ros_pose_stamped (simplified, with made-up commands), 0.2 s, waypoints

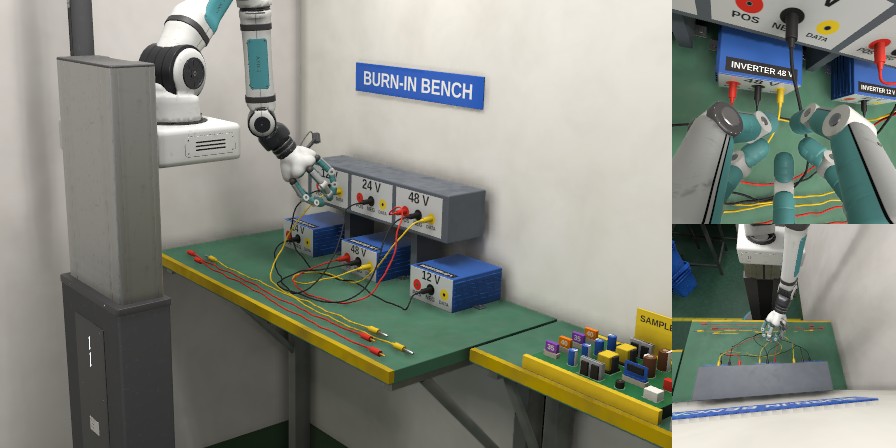R 505 34 230, 56 -30 -77, -66 -72 -20, 26, tips 0 -21 146, 20 -6 147, 12 17 147, -13 17 147, -20 -7 146. Base. Camera -895 -1759 752, 60 76 -25, 78 -62 1
pose: {position: {x: 0.5045, y: 0.0345, z: 0.2302}, orientation: {x: 0.865, y: -0.371, z: 0.337, w: 0.028}}
gripper: {position: 0.0263}
thumb: {thumb_x: 0.0000, thumb_y: -0.0213, thumb_z: 0.1464}
index: {index_x: 0.0203, index_y: -0.0064, index_z: 0.1469}
middle: {middle_x: 0.0124, middle_y: 0.0167, middle_z: 0.1466}
ring: {ring_x: -0.0126, ring_y: 0.0172, ring_z: 0.1466}
little: {little_x: -0.0203, little_y: -0.0067, little_z: 0.1464}
base: {forward: 0.0000, left: 0.0000, turn_left: 0.000}

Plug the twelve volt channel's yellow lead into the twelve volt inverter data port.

pose: {position: {x: 0.4798, y: -0.0058, z: 0.2139}, orientation: {x: 0.832, y: -0.439, z: 0.334, w: 0.058}}
gripper: {position: 0.0264}
thumb: {thumb_x: 0.0000, thumb_y: -0.0211, thumb_z: 0.1468}
index: {index_x: 0.0209, index_y: -0.0065, index_z: 0.1467}
middle: {middle_x: 0.0123, middle_y: 0.0168, middle_z: 0.1466}
ring: {ring_x: -0.0120, ring_y: 0.0167, ring_z: 0.1469}
little: {little_x: -0.0199, little_y: -0.0062, little_z: 0.1468}
base: {forward: -0.0004, left: -0.0004, turn_left: 0.000}
